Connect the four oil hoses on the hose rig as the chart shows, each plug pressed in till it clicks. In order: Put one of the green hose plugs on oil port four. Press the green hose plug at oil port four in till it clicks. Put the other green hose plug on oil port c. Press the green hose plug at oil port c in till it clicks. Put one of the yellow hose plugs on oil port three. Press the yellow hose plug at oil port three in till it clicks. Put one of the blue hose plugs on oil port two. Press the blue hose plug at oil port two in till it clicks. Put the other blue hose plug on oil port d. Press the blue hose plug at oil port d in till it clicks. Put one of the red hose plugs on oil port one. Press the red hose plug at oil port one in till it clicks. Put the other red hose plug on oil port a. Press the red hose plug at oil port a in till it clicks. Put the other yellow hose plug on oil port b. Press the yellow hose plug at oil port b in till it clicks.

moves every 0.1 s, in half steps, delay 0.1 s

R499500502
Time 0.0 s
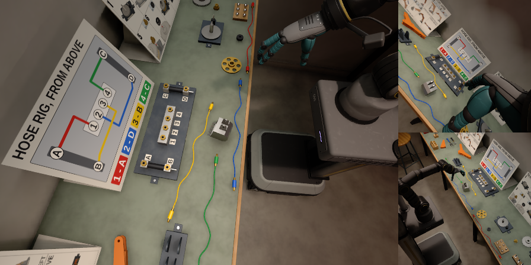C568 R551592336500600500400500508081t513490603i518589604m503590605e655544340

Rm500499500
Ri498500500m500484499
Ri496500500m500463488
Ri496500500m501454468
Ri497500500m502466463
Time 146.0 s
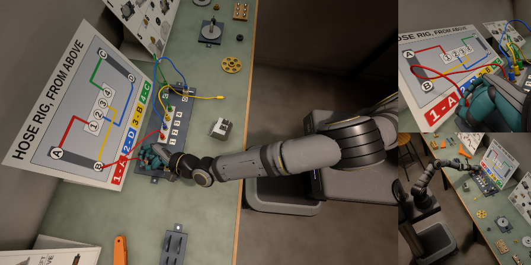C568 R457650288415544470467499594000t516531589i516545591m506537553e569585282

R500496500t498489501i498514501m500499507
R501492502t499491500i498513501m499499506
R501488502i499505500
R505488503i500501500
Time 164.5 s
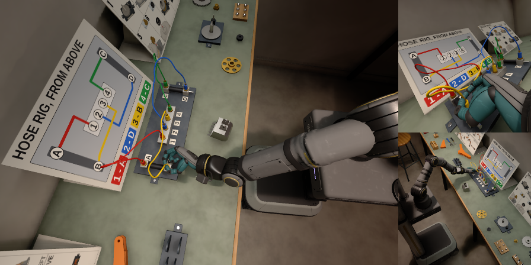C568 R476650285417544466462500592000t516530589i516543591m506538553e575572284

R500512500
hold
R500508500t498501500i500501499m500499502
R500504500t496490502i498514501m500499505
R500500500t497484503i497524501m499499508
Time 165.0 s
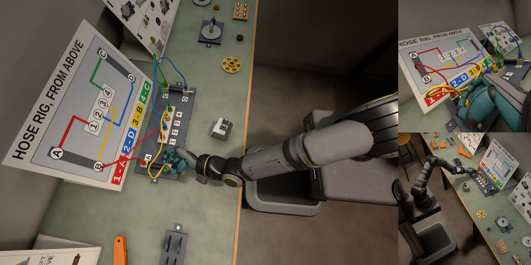C568 R476650285417544466462500592000t516529589i516543591m506538553e575572284

R500494500t498482501i497523500m499500505
R500488500t499488500m500500505
R501490502t499495499i499505500
R505490505i500501500
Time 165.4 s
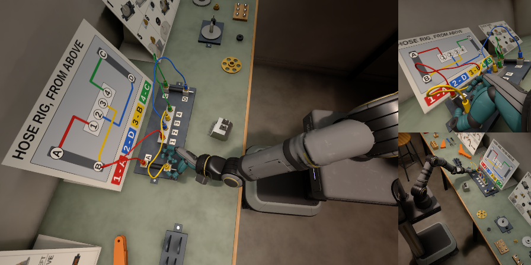C568 R476649285417544466462500592028t513512591i513568591m505537561e576572284

R512486507
R526476512
R537466515
R552458524
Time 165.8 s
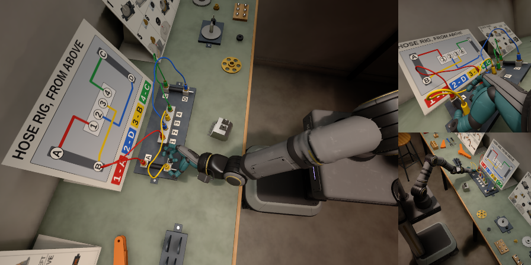C568 R478647286417544465462500592030t513511591i513569591m506537563e577569285

R561456530
R567456534
R570460538
R573462541
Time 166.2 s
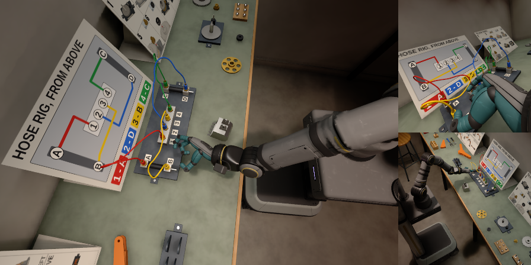C568 R487640290417544465461500592030t513510591i513569591m506537563e585560289

R573466543
R568468540
R559474534
R546480525
